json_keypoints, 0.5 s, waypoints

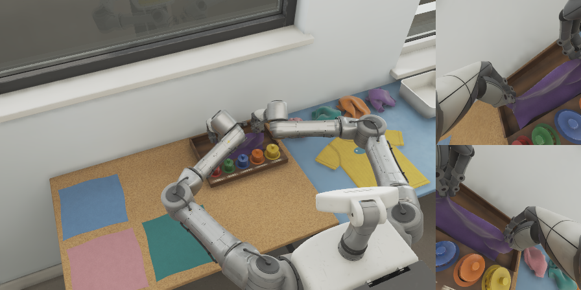R 766 -81 113, -1 0 -100, 100 1 -1, 0, tips 20 59 129, 26 69 135, 6 59 134, -11 61 131. L 787 95 120, 0 0 -100, -100 4 0, 0, tips 17 -41 136, 25 -52 135, 3 -49 134, -11 -50 131. Base. Camera -311 512 1338, 64 -24 -73, -37 -93 -2
{"right": {"points": [766.3, -80.4, 233.0, 755.6, -80.6, 113.0, 775.6, -80.5, 112.9], "thumb": [20.4, 59.0, 128.5], "index": [25.5, 69.0, 134.9], "middle": [5.8, 58.9, 133.9], "ring": [-11.2, 60.9, 131.5]}, "left": {"points": [787.4, 95.0, 239.6, 777.3, 95.8, 119.6, 797.3, 95.0, 119.6], "thumb": [16.8, -40.9, 135.8], "index": [25.1, -51.8, 135.0], "middle": [3.2, -48.5, 133.8], "ring": [-11.2, -49.7, 130.7]}, "base": [0.0, 0.0, 0.000]}

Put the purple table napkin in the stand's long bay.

{"right": {"points": [820.1, -80.3, 194.1, 809.8, -80.4, 74.1, 829.8, -80.3, 74.1], "thumb": [20.4, 69.6, 122.4], "index": [23.5, 55.1, 129.9], "middle": [5.8, 54.1, 131.5], "ring": [-11.3, 60.9, 131.5]}, "left": {"points": [836.7, 95.5, 198.1, 827.2, 96.2, 78.1, 847.2, 95.3, 78.1], "thumb": [22.3, -82.1, 115.5], "index": [19.1, -32.0, 125.6], "middle": [5.2, -41.4, 130.0], "ring": [-11.1, -51.2, 131.5]}, "base": [0.1, 0.0, 0.000]}
